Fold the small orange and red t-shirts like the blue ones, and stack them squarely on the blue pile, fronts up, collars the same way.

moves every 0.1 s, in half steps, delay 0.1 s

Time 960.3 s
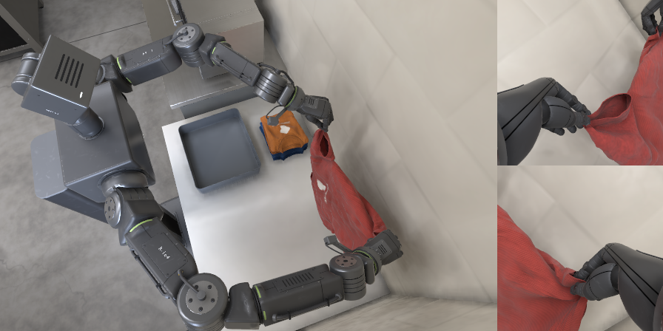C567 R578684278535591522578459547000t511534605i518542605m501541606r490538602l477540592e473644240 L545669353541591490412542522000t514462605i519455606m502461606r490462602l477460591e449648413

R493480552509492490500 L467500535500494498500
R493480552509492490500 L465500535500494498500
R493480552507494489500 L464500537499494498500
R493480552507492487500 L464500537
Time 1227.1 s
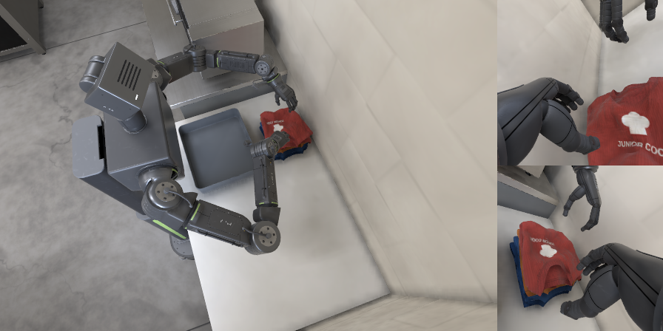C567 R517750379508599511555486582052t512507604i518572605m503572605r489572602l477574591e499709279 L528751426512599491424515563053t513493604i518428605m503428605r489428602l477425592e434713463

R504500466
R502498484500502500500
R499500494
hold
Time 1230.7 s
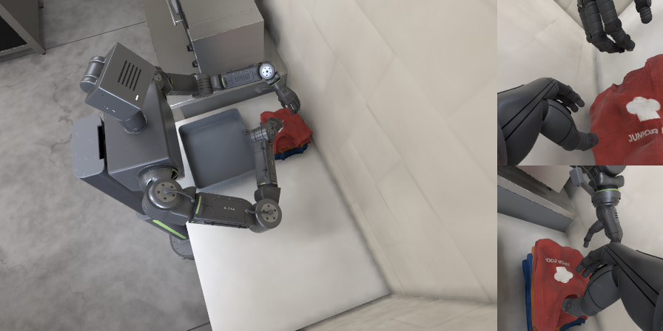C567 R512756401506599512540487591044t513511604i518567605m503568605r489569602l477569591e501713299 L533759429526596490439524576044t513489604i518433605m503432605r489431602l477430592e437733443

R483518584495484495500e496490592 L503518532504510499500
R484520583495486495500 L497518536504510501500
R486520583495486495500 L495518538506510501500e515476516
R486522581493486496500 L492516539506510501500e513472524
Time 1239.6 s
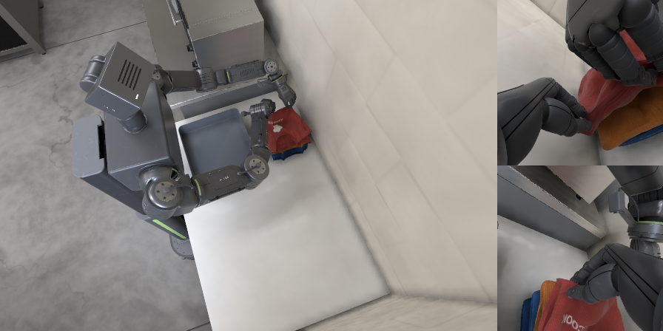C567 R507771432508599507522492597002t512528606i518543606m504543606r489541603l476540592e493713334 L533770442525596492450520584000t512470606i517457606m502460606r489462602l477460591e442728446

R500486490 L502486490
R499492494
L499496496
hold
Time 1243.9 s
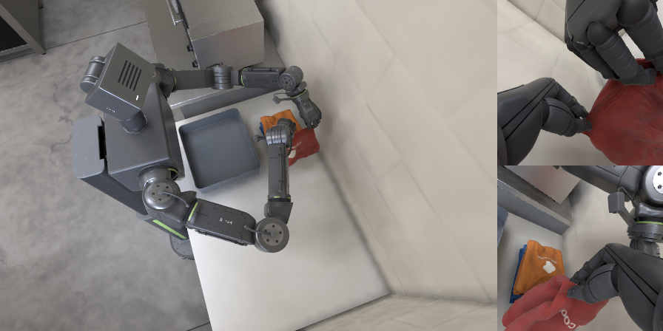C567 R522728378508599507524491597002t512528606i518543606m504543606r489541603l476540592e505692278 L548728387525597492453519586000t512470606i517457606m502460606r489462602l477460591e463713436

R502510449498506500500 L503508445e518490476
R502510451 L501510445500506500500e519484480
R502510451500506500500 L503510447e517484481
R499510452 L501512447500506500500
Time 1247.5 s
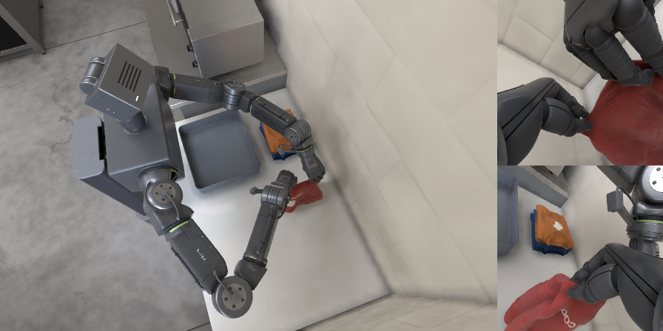C567 R521740334509599505538492592002t512528606i518543606m504543606r489541603l476540592e481689242 L548741338524596488465520592000t512469606i517458606m502460606r489462602l477460591e474708411

hold
hold
hold
hold
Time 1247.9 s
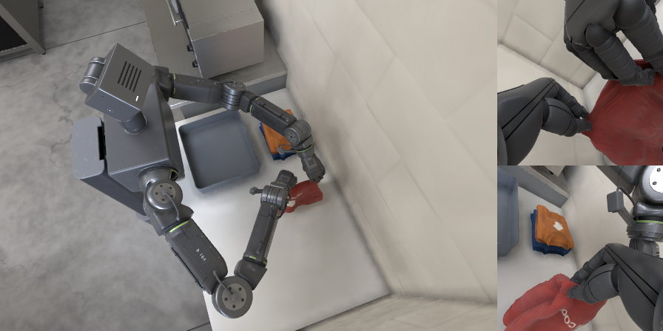C567 R521740334509599505538492592002t512528606i518543606m504543606r489541603l476540592e481689242 L548741338524596488465520592000t512469606i517458606m502460606r489462602l477460591e474708411

hold
hold
hold
hold
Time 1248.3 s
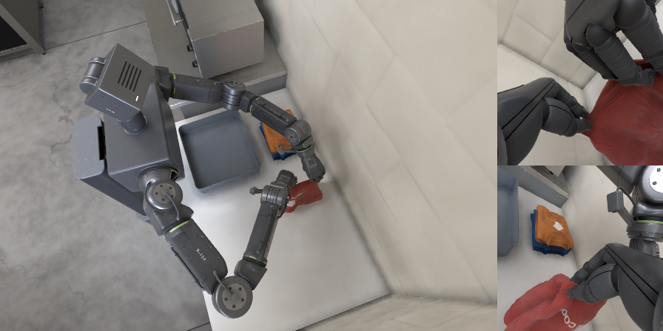C567 R521740334509599505538492592002t512528606i518543606m504543606r489541603l476540592e481689242 L548741338524596488465520592000t512469606i517458606m502460606r489462602l477460591e474708411

hold
hold
hold
hold
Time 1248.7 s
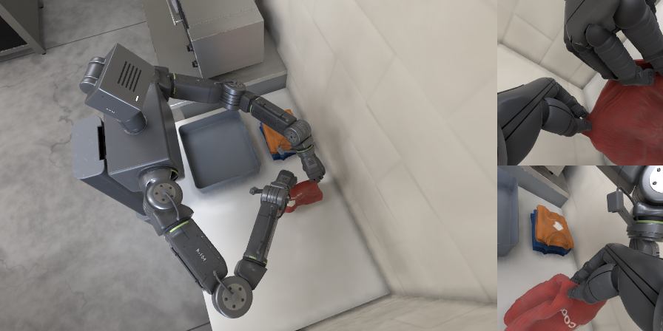C567 R521740334509599505538492592002t512528606i518543606m504543606r489541603l476540592e481689242 L548741338524596488465520592000t512469606i517458606m502460606r489462602l477460591e474708411

hold
hold
hold
R497498503 L497498503
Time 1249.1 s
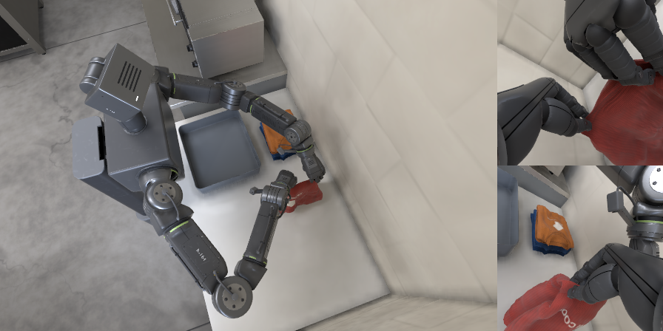C567 R521740334509599505538492592002t512528606i518543606m504543606r489541603l476540592e481689242 L548741338524596488465520592000t512469606i517458606m502460606r489462602l477460591e474708411

R497498505 L496498507 B500499498
R498498510500498500500 L497498512 B500499497
R499498514 L496498516500498500500 B500498495
R497498520500496500500 L497498522 B499498494
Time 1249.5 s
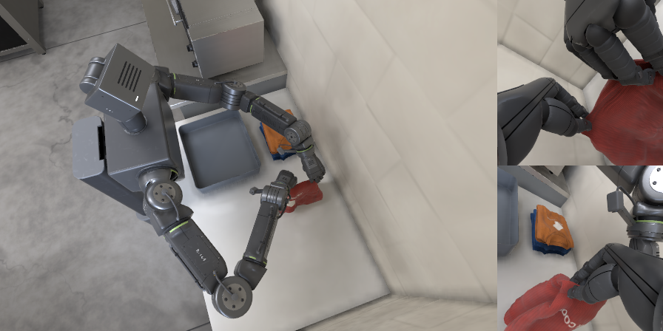C567 R521740334509599505538492592002t512528606i518543606m504543606r489541603l476540592e481689241 L549740338524596488466520592000t512469606i517458606m502460606r489462602l477460591e474708411

R498498526 L497498528500496500500 B499497492
R497498530500496498500 L496498532500496500500 B499496491
R498498534500494498500 L497498538500494500500 B500495490
R499498539 L497500545500494500500 B499495488
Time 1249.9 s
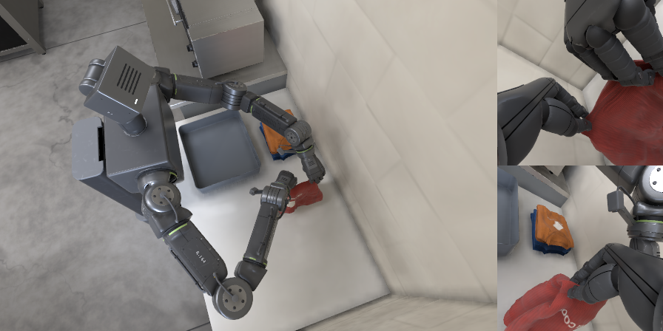C567 R521740333509599505539492592002t512528606i518543606m504543606r489541603l476540592e481690241 L548740337523596488466520592000t512469606i517458606m502460606r489462602l477460591e475709412

R498498541500494500500 L498500549500494500500 B499495487
R497498547500494500500 L496498557500492500500 B499494485
R495498552500492500500 L495496561500492500500 B499493484
R499498555500490500500e539508542 L496498565500492500500 B498492483
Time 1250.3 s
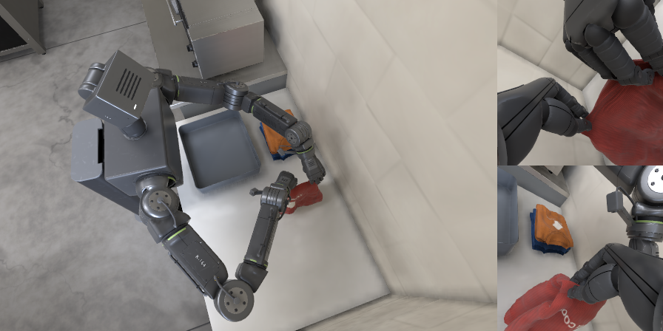C567 R521740333509599505539491592002t512528606i518543606m504543606r489541603l476540592e482692240 L548741337523596488466520592000t512469606i517458606m502460606r489462602l477460591e476710412

R498498559500490500500 L496498567500490500500 B498492482
R497498563498490500500 L495498571500490500500 B499492480
R498498567500490498500 L496498577500490500500 B499492479
R499498572500490498500 L498500582500490500500 B498491479
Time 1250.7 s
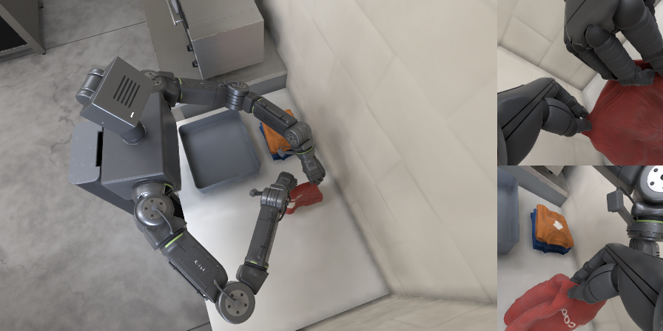C567 R521740332509599505539492592002t512528606i518543606m504543606r489541603l476540592e482693239 L548740336523596488466520592000t512469606i517458606m502460606r489462602l477460591e477711413

R498498574500488500500 L498500584500488500500 B498491478
R496498575500488500500 L496498585500488500500e479498561 B498490477
R497498578500488500500 L495498587502488500500 B498490476
R499498580500488498500 L498498592502488500500 B498490475
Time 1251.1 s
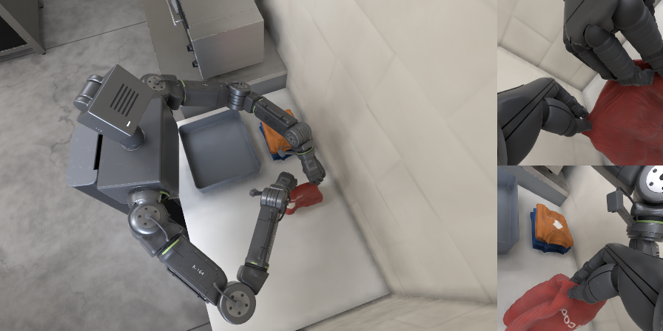C567 R521740332509599505539492592002t512528606i518543606m504543606r489541603l476540592e483696238 L548740336523596488467520592000t512469606i517458606m502460606r489462602l477460591e478712414

R498498582500488498500 L498498594500488500500 B498490475
R498498584500486498500 L497500596500486500500 B498489475
R498498584500486500500e543502570 L497500598500486500500 B498489474
R498498584500486500500 L497498598500486500500 B498489473
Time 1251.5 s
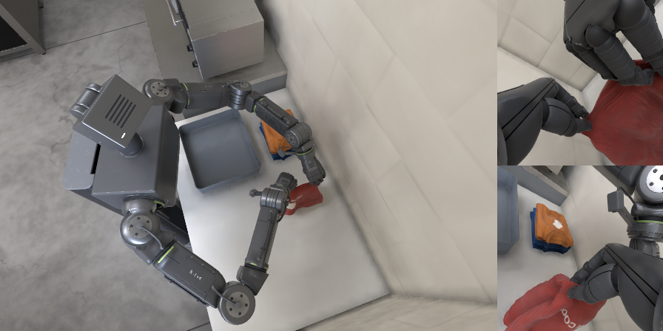C567 R521740332509599505539492592002t512528606i518543606m504543606r489541603l476540592e482698238 L548740336523596488467520592000t512469606i517458606m502460606r489462602l477460591e479711414

R498498584500488500500 L497498598500486500500 B498489473
R499498586500488500500 L496498600500486500500 B498489474
R499498586500486498500 L496498600500486500500 B498489474
R499498586500486498500 L496500600500486500500 B498489474
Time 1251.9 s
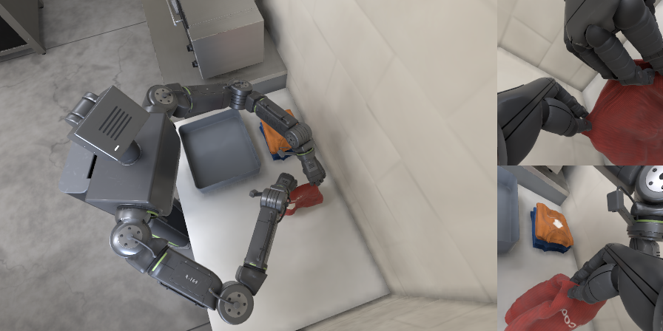C567 R521740331509599505540492591002t512528606i518543606m504543606r489541603l476540592e481698238 L548740335524596488467520592000t512469606i517458606m502460606r489462602l477460591e480711414

R498498586500486498500m500492496 L497498598500486500500 B498489474
R498498584500488500500 L497500596502488500500 B498490474
R498498582500488500500 L498498594502488500500 B498490474
R498498582500488500500 L498498594502488500500e464480555 B498490475
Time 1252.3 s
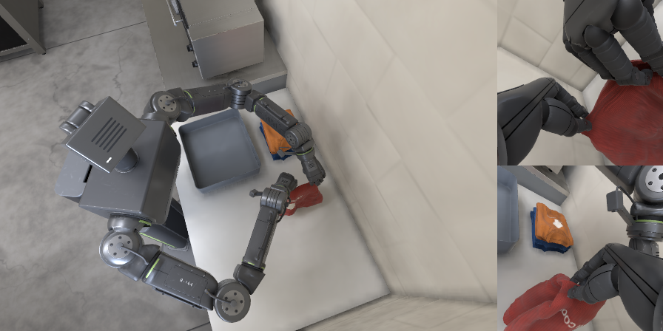C567 R521740331509599505540492592002t512528606i518543606m502543606r489541603l476540592e479699239 L548740335524596488467520592000t512469606i517458606m502460606r489462602l477460591e479710414

R499498580500488498500 L496498592500486500500e464480555 B498489476
R497498578500488498500 L497498588500486500500 B498490476
R498498574500488498500 L496500585500488500500 B498490477
R499498572500488498500e519494566 L497498582500488500500 B498491478
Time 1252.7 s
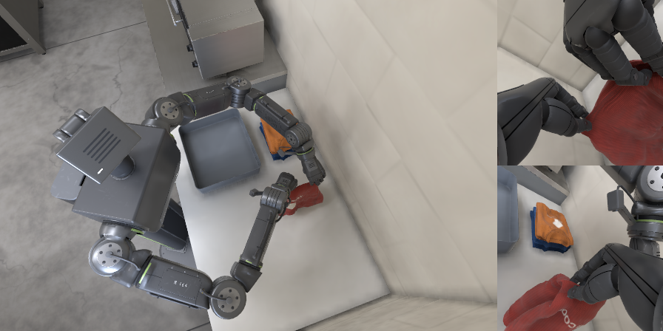C567 R521740332509599504540492591002t512528606i518543606m502543606r489541603l476540592e476699241 L548740336524596488467520592000t512469606i517458606m502460606r489462602l477460591e479707414

R499498570500488498500 L497498582500490500500 B498491479
R498498567502488500500 L497498578500490500500 B498492479
R497498563502490500500 L498498574500490500500 B498492480
R498498559500490500500 L498498567500490500500 B499492481
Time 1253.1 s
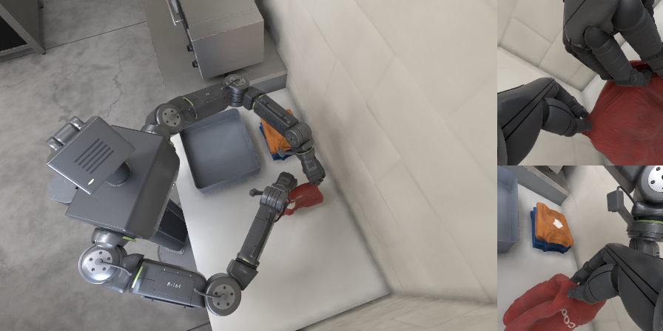C567 R521741332509599505539492592002t512528606i518543606m502543606r489541603l476540592e472698243 L548740336524596487467520592000t512469606i517458606m502460606r489462602l477460591e477703413

R499498555500492498500 L497498563500490500500 B499493483
R498498551500492498500 L498498559502492500500 B499493484
R498498549500492498500 L498498557502492500500 B499494485
R497496545 L497498553500492500500 B499494487
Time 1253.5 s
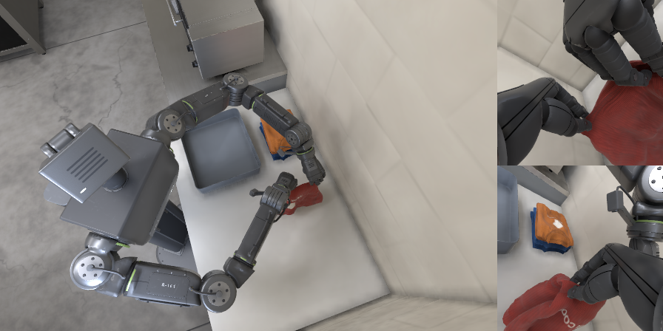C567 R521741332509599505539492592002t512528606i518543606m502543606r489541603l476540592e469698245 L548741336523596488467520592000t512469606i517458606m502460606r489462602l477460591e476701412

R497496538500494500500 L497498547 B499495488
R498498534500494500500 L498498541500494500500 B499496489
R497498530 L498498534 B499496491
R498498526500496500500 L499498531502494500500 B499497493
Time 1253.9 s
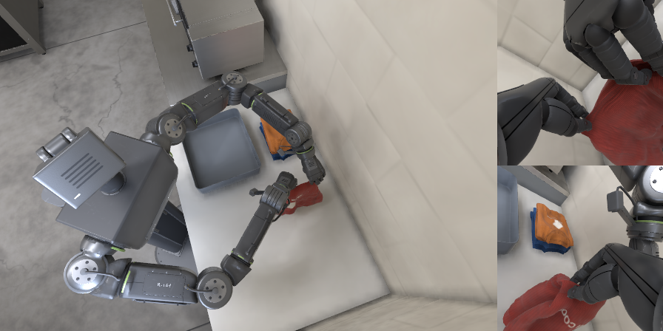C567 R521740332509599505539492592002t512528606i518543606m502543606r489541603l476540592e468698247 L548740336523596487467520592000t512469606i517458606m502460606r489462602l477460591e476699411

R497498522 L496498524 B500497494
R496498516500498498500 L496498517 B500498495
R498498510500498498500 L497500512500498500500 B500499497
R497498505
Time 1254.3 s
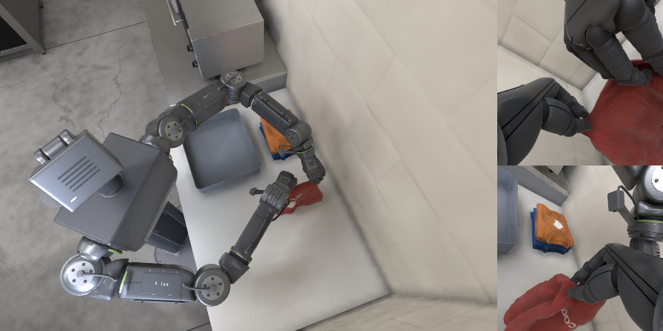C567 R521740333509599505539492592002t512528606i518543606m502543606r489541603l476540592e466698248 L548740337523597488466519592000t512469606i517458606m502460606r489462602l477460591e475697411

L497498503
hold
hold
R497498497
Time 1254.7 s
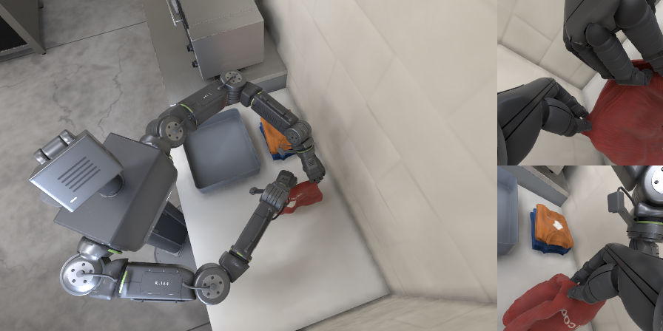C567 R521740334510599505539492592002t512528606i518543606m502543606r489541603l476540592e466698249 L548741338523597488466520592000t512469606i517458606m502460606r489462602l477460591e475697411

hold
hold
hold
hold
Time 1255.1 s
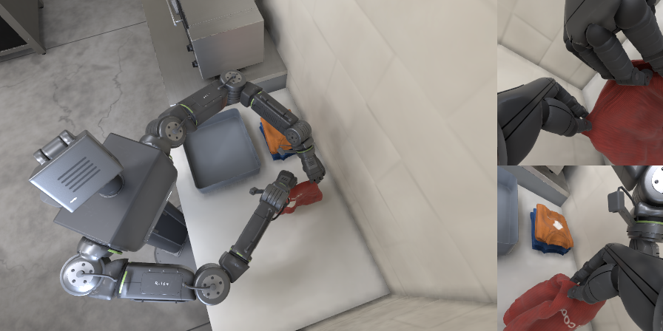C567 R521740333510599505539492592002t512528606i518543606m502543606r489541603l476540592e466698249 L548741338523597488466519592000t512469606i517458606m502460606r489462602l477460591e475697411

hold
hold
hold
hold
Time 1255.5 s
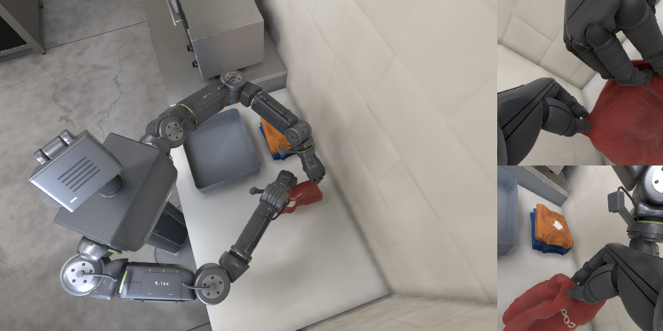C567 R521740334510599505539492592002t512528606i518543606m502543606r489541603l476540592e466698249 L548741338523597488466519592000t512469606i517458606m502460606r489462602l477460591e475697411

hold
hold
hold
hold
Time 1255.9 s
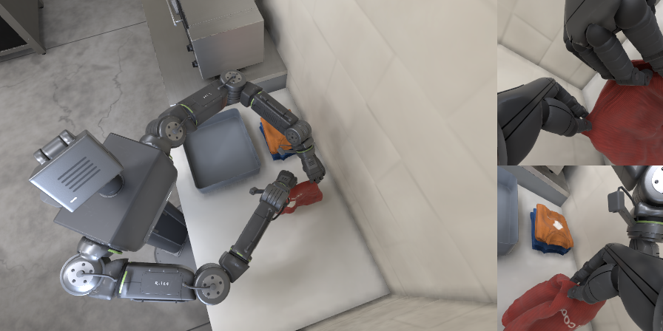C567 R521740334510599505539492592002t512528606i518543606m502543606r489541603l476540592e466698249 L548741338523597488466519592000t512469606i517458606m502460606r489462602l477460591e475697411

hold
hold
hold
hold
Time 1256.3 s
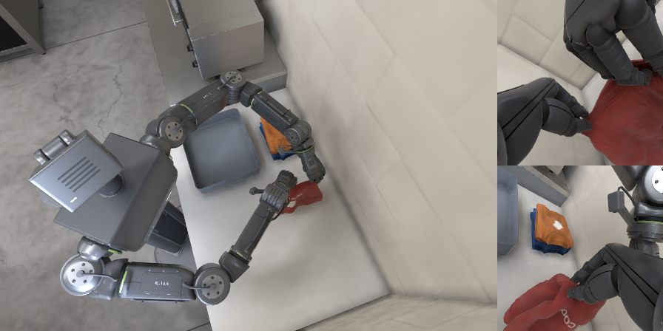C567 R521740334510599505539492592002t512528606i518543606m502543606r489541603l476540592e466698249 L548741338523597488466519592000t512469605i517458606m502460606r489462602l477460591e475697411

hold
hold
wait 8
Le499516496
Le494536490
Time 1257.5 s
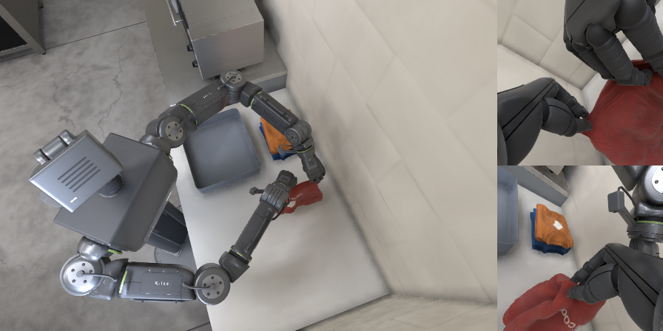C567 R521740334510599505539492592002t512528606i518543606m502543606r489541603l476540592e466698249 L548741338523597488466519592000t512469605i517458606m502460606r489462602l477460591e475697411

L497498497e492556484
Le489568479
Le486578472
Le486584464
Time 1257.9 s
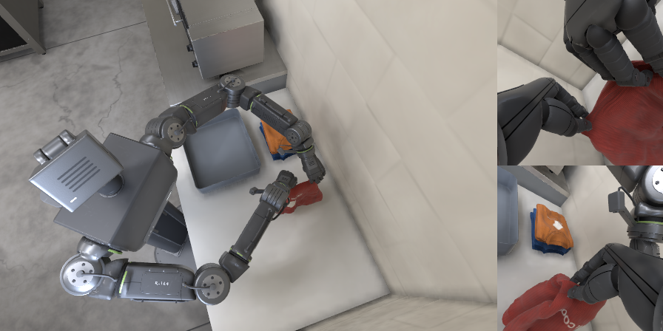C567 R521740334510599505539492592002t512528606i518543606m502543606r489541603l476540592e466698249 L548740337523597488466519592000t512469605i517458606m502460606r489462602l477460591e473706409

Le484588455
Le488572458
hold
hold
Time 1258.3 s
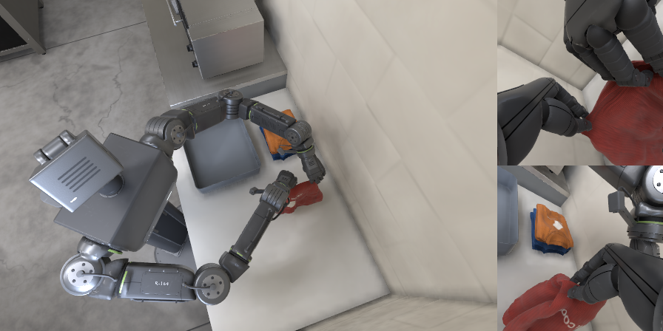C567 R521740334510599505539492592002t512528606i518543606m502543606r489541603l476540592e466698249 L548740337523597488466520592000t512469605i517458606m502460606r489462602l477460591e471715404

hold
hold
hold
hold
Re493526511
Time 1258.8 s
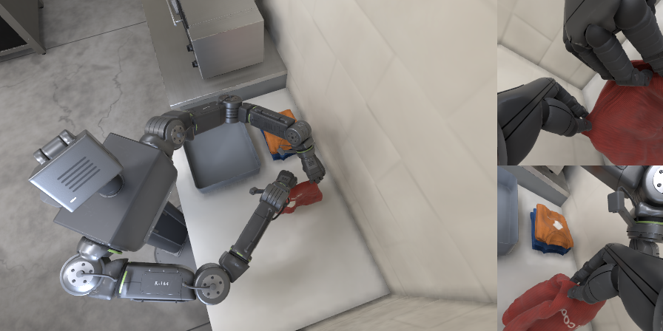C567 R521740334510599505539492592002t512528606i518543606m502543606r489541603l476540592e466698249 L548741338523597488466519592000t512469605i517458606m502460606r489462602l477460591e471718402

Re485550519
Re476572531
R496498499e470578540
R496498499e465576549
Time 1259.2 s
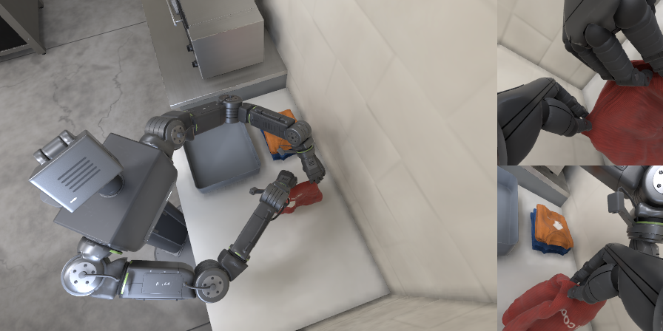C567 R521740334509599505538492592002t512528606i518543606m502543606r489541603l476540592e464704251 L548741337523597488466519592000t512469605i517458606m502460606r489462602l477460591e471718403

Re468562548
hold
hold
hold
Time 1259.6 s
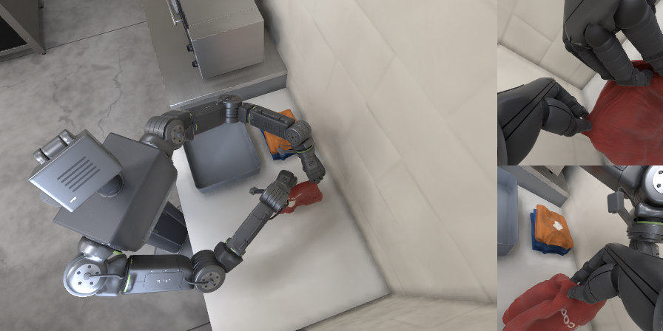C567 R521740334509599505538492592002t512528606i518543606m502543606r489541603l476540592e459715258 L548741338523597488466519592000t512469605i517458606m502460606r489462602l477460591e471718402

hold
hold
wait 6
R490498500 L491498504
R483498504500498500500e501498494 L481496510500498500500
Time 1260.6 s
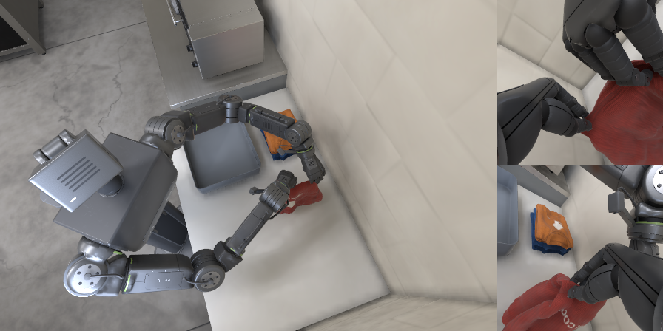C567 R521740334510599505539492592002t512528606i518543606m502543606r489541603l476540592e459715258 L548741338523597488466519592000t512469605i517458606m502460606r489462602l477460591e471718403

R471498509500496500500e503496486 L471496516500496500500
R464498514500494500500e507490481 L462498520500494500500
R457498514500494500500e510486478 L457498523500492500500
R455498514500492500500e510482476 L455498524500492500500
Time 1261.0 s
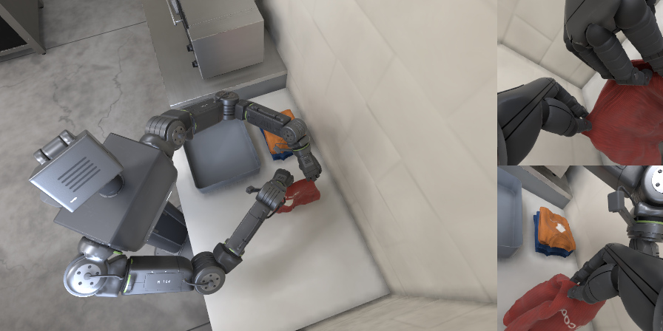C567 R517740336510599505536492593002t512528606i518543606m502543606r489541603l476540592e460714255 L544740340523597489463520591000t512469605i517458606m502460606r489462602l477460591e466716407

R453498513e512478476 L455498524500492500500
R453498513500492500500e512476478 L455498522500494500500
R453500513e512476478 L454498522500494500500
R453500513500492502500e511474482 L452498521500494500500
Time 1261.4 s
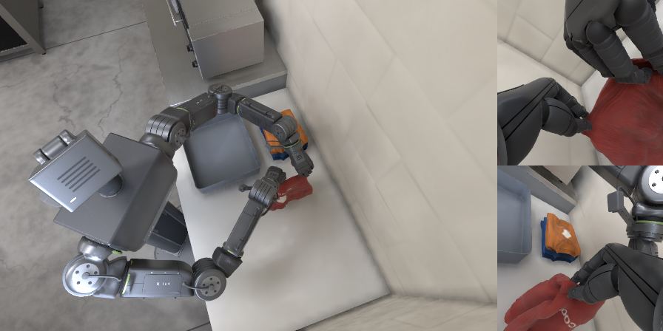C567 R510740338510599505533492594002t512528606i518543606m502543606r489541603l476540592e461711251 L537740344524596490460520589000t512469605i517458606m502460606r489462602l477460591e460714413

R452498513501492502500e513472482 L452498521500492500500
R452498513500492502500e512468484 L452498521500492500500
R452500513502494500500e512468484 L451498523
R451500515500494500500e513466489 L451498523500494500500
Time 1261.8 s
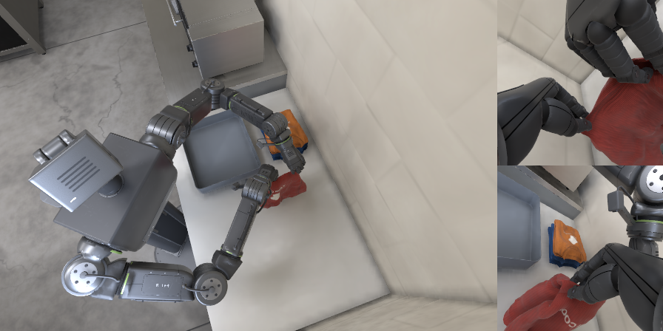C567 R504740340509599506530492595002t512528606i518543606m502543606r489541603l476540592e463708248 L531740347525596490457520588000t512469605i517458606m502460606r489462602l477460591e454712416

R453500515500494500500e512466493 L451500523500494500500
R453500515e509476498 L454502522
R455502514500496500500e504488501 L454502522500494500500
R453502513500494500500 L454502520
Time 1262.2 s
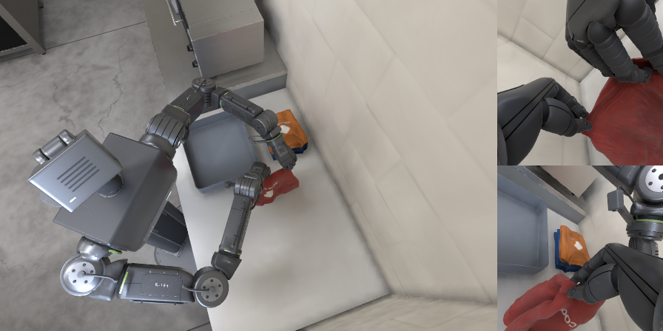C567 R496741343509599506527492596002t512528606i518543606m502543606r489541603l476540592e465702247 L523741351525596491454520586000t512469605i517458606m502460606r489462602l477460591e443713419

R454504511 L452504519502494500500
R453506509500494502500 L453506515
R454510503500494502500 L455510507502494500500
R458514494500494502500 L458512496500494502500
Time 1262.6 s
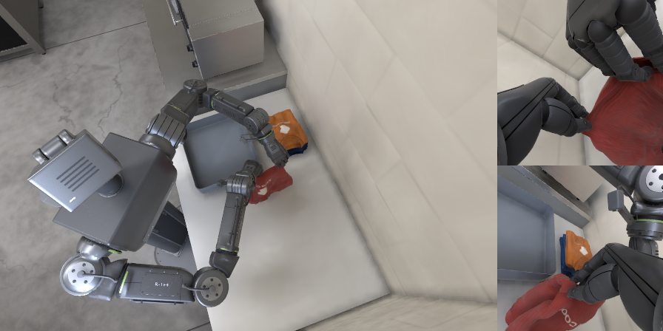C567 R491741345509599506524492597002t512528606i518543606m502543606r489541603l476540592e464703247 L517741354525596492452520585000t512469605i517458606m502460606r489462602l477460591e437715419

R469520484 L469520484
R480526474500498502500e487526478 L481526477501498504500
R489532469e485528476 L491532469501500504500
R496534464e485526476 L496534466501500506500
